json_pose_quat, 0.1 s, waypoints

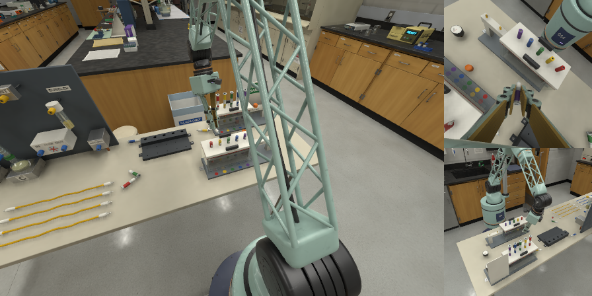R 680 -141 150, -36 1 -93, -37 92 16, 13. Base. Camera 50 170 682, 61 -35 -71, -50 -87 0
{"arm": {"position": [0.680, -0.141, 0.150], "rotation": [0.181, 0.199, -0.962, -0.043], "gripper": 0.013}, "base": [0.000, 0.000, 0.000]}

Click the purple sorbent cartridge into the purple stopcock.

{"arm": {"position": [0.649, -0.160, 0.189], "rotation": [0.061, 0.278, -0.955, -0.085], "gripper": 0.000}}
